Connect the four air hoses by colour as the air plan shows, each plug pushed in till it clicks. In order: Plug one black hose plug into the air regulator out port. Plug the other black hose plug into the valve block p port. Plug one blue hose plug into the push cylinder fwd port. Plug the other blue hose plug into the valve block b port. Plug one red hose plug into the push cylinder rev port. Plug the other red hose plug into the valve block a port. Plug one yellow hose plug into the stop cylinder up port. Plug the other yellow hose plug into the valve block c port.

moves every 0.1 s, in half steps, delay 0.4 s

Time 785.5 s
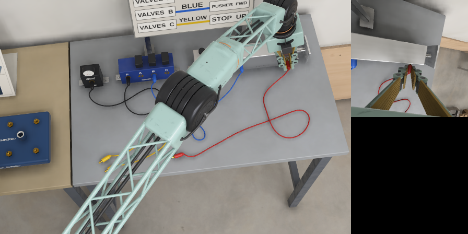C565 R589878479524597502596476511012e498769386

R501502516
R501502501
R500502494
hold
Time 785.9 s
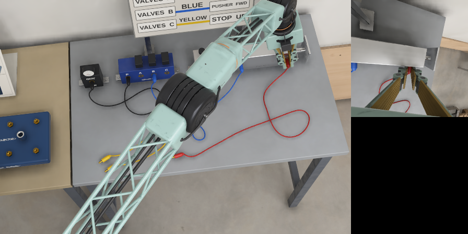C565 R588878481524597501596476511012e498773388

R499500496
hold
hold
R499500499500500500517
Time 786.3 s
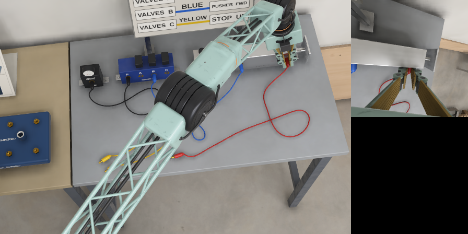C565 R588878481525597504596475511012e498768387

R499500501
hold
R500500500
R500498500
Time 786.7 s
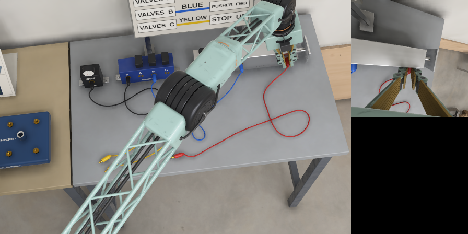C565 R588878481525597503596475510012e498769387

R499492499
R496476490
R493462480500498500500
R479466462499492501500
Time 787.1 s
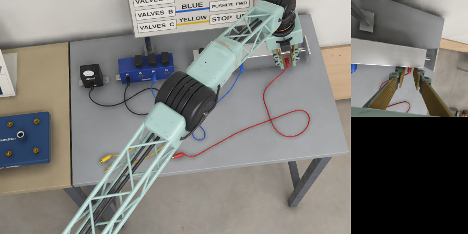C565 R588878481525597503596475510029e498770387

R465480449498484504500
R452490438498478504500
R437492433497472505500
R419496431497464508500
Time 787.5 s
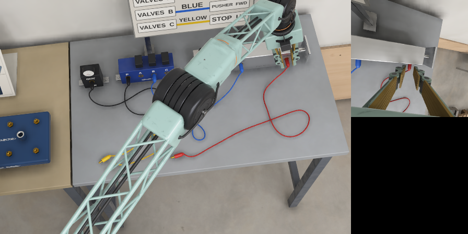C565 R587873477525597504596475513029e496759384

R408500427495456510500
R402500421495450510500
R399502421494446511500
R398500419491442514500
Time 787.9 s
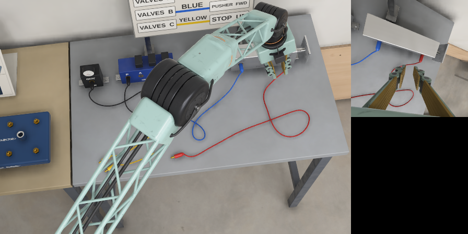C565 R574872464522597508592476532029e491734375

R399502421489440512500
R398502419488440511500
R398502419488440511500
R399502421485438511500
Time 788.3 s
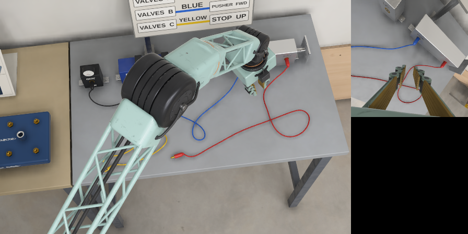C565 R554872448515598513574480564029e484715365

R399504421487438509500
R398502422487440509500
R398502422487442506500
R398504422487444506500
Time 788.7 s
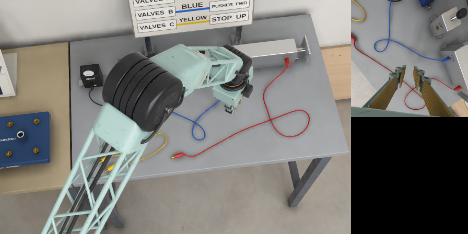C565 R533872431507599511540487591029e477702358

R399508424488450505500
R405514424487454504500
R417520435489462502500
R429524445491470502500
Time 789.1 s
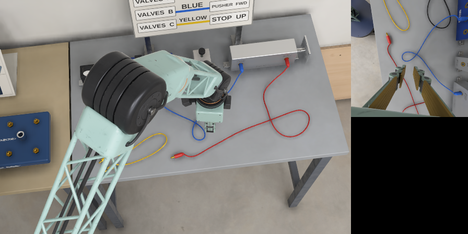C565 R512873415502600507500493600029e469693353

R452526462493480504500
R467522476
R485514489496496504500
hold
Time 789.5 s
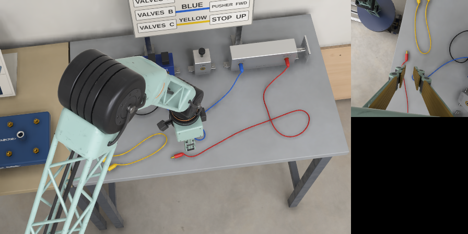C565 R495876400502600502472498596029e462688351

hold
hold
R500514500
R500528500
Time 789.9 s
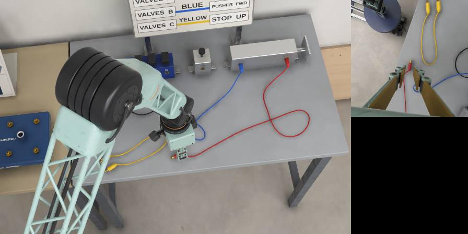C565 R490879397500600500467500595029e461689353

R501536501
R501534501
R500528500
R500522500501498499471
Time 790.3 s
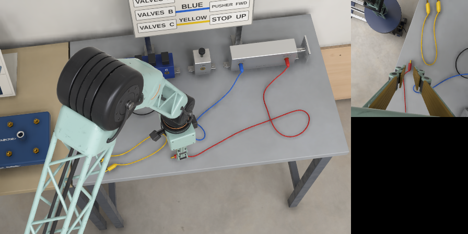C565 R490882397500600500468500595029e463691354

R500512500
hold
hold
hold
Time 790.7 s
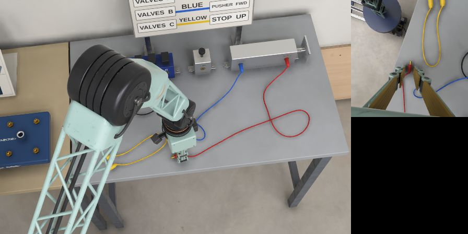C565 R490888397500600500467500594029e465695358

hold
R499496501500502500500
R498476504500504500500
R492456512500508500500
